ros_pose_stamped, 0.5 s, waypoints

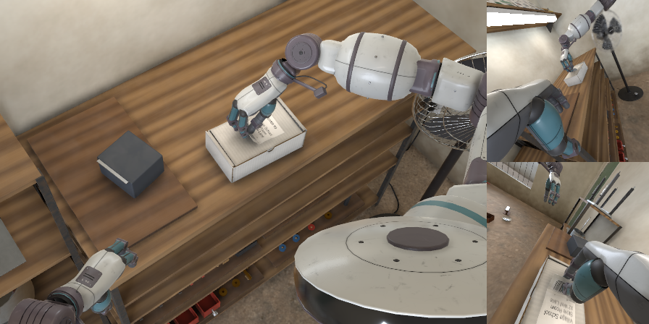R 623 -339 963, 4 13 -99, 31 94 13, 0, tips 22 48 152, 30 68 155, 6 66 155. L 490 154 1003, 12 -23 -96, -41 88 -26, 76, tips 21 -10 153, 30 -106 155, 6 -106 155. Base. Camera 26 310 2158, 37 -40 -84, -68 -74 5
right_pose: {position: {x: 0.6227, y: -0.3388, z: 0.9627}, orientation: {x: 0.157, y: 0.985, z: 0.066, w: 0.011}}
right_gripper: {position: 0.0000}
right_thumb: {thumb_x: 0.0216, thumb_y: 0.0484, thumb_z: 0.1523}
right_index: {index_x: 0.0299, index_y: 0.0681, index_z: 0.1550}
right_middle: {middle_x: 0.0061, middle_y: 0.0657, middle_z: 0.1549}
left_pose: {position: {x: 0.4896, y: 0.1536, z: 1.0028}, orientation: {x: -0.214, y: 0.968, z: -0.128, w: 0.034}}
left_gripper: {position: 0.0759}
left_thumb: {thumb_x: 0.0209, thumb_y: -0.0100, thumb_z: 0.1532}
left_index: {index_x: 0.0300, index_y: -0.1063, index_z: 0.1547}
left_middle: {middle_x: 0.0059, middle_y: -0.1062, middle_z: 0.1548}
base: {forward: 0.0000, left: 0.0000, turn_left: 0.000}

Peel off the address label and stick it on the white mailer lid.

right_pose: {position: {x: 0.6238, y: -0.3391, z: 0.9602}, orientation: {x: 0.160, y: 0.985, z: 0.067, w: 0.012}}
right_thumb: {thumb_x: 0.0213, thumb_y: 0.0552, thumb_z: 0.1504}
right_index: {index_x: 0.0299, index_y: 0.0591, index_z: 0.1520}
right_middle: {middle_x: 0.0064, middle_y: 0.0605, middle_z: 0.1524}
left_pose: {position: {x: 0.4909, y: 0.1532, z: 1.0025}, orientation: {x: -0.214, y: 0.968, z: -0.128, w: 0.033}}
left_gripper: {position: 0.0753}
left_thumb: {thumb_x: 0.0210, thumb_y: -0.0101, thumb_z: 0.1533}
left_index: {index_x: 0.0300, index_y: -0.1058, index_z: 0.1546}
left_middle: {middle_x: 0.0059, middle_y: -0.1057, middle_z: 0.1552}
base: {forward: 0.0001, left: 0.0000, turn_left: 0.000}
